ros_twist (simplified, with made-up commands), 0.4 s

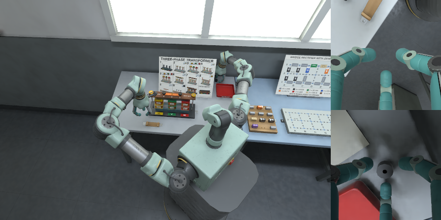R 443 -684 23, 9 4 -100, -37 -93 -7, 41, tips 0 -29 146, 25 14 147, -25 14 147. L 472 51 249, 0 0 -100, -96 -27 0, 33, tips 0 25 147, 21 -12 147, -21 -12 146. Base. Camera -120 389 1175, 45 -39 -81, -69 -72 -3

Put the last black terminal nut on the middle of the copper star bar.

right_twist: {linear: {x: 0.001, y: 0.000, z: -0.008}, angular: {x: 0.02, y: 0.02, z: 0.01}}
right_gripper: {position: 0.006}
right_thumb: {thumb_x: 0.000, thumb_y: 0.029, thumb_z: 0.000}
right_index: {index_x: -0.024, index_y: -0.015, index_z: 0.000}
right_middle: {middle_x: 0.025, middle_y: -0.015, middle_z: 0.000}
left_twist: {linear: {x: 0.000, y: 0.000, z: 0.000}, angular: {x: 0.00, y: 0.00, z: 0.00}}
left_gripper: {position: 0.033}
left_thumb: {thumb_x: 0.000, thumb_y: 0.000, thumb_z: 0.000}
left_index: {index_x: 0.000, index_y: 0.000, index_z: 0.000}
left_middle: {middle_x: 0.000, middle_y: 0.000, middle_z: 0.000}
cmd_vel: {linear: {x: 0.000, y: 0.000}, angular: {z: 0.000}}
